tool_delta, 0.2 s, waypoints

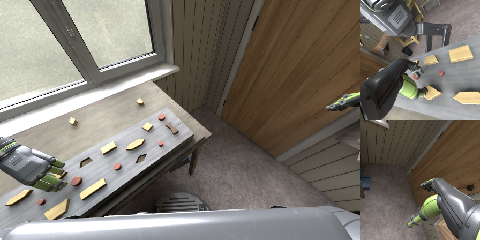R 459 262 202, 0 100 1, 12 -1 99, 96, tips 15 -12 123, 21 106 124, 4 106 125, -13 107 122, -28 104 102. L -406 429 90, 7 100 -3, -90 7 43, 40, tips 15 -20 125, 24 -74 126, 6 -74 126, -10 -40 65, -22 -39 59. Base. Head -2 51. Camera 513, 0 78 63, 100 0 0

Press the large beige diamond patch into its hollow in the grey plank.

R499500501500500500500 L501503512501500500501t500501500i500499500m500499500r500500500l500500499 B499500500
